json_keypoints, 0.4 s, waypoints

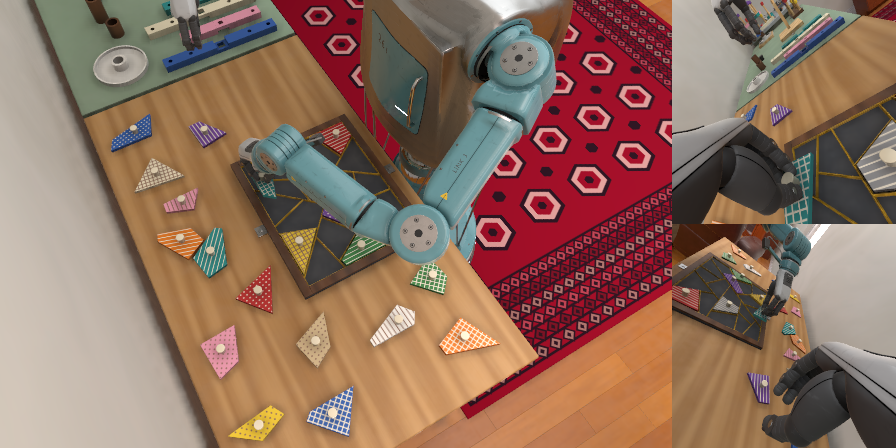R 448 -339 182, 0 0 -100, 42 91 0, 25, tips 15 27 124, 21 67 125, 4 66 125. L 459 0 76, 0 1 -100, -32 95 1, 7, tips 15 -35 124, 21 -59 125, 4 -55 126. Base. Camera 614 622 986, -22 -42 -88, -87 49 -1
{"right": {"points": [447.5, -338.9, 301.7, 438.3, -359.2, 181.7, 457.1, -318.8, 181.7], "thumb": [14.7, 27.0, 124.2], "index": [21.1, 66.7, 125.4], "middle": [4.3, 66.4, 124.9]}, "left": {"points": [459.0, -1.2, 195.9, 454.3, 12.3, 76.0, 462.8, -13.3, 75.8], "thumb": [15.0, -35.3, 124.2], "index": [20.7, -59.5, 125.5], "middle": [3.9, -55.1, 125.6]}, "base": [0.0, 0.0, 0.000]}

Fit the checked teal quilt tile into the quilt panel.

{"right": {"points": [447.4, -339.0, 301.9, 438.2, -359.2, 181.9, 457.2, -318.6, 182.0], "thumb": [14.7, 27.2, 124.2], "middle": [4.3, 66.5, 124.9]}, "left": {"points": [460.7, -56.7, 169.7, 458.0, -47.8, 49.6, 463.8, -66.9, 49.7], "thumb": [15.1, -39.2, 122.7], "index": [20.7, -56.2, 124.5], "middle": [4.3, -53.6, 125.2]}, "base": [-0.2, 0.4, 0.000]}
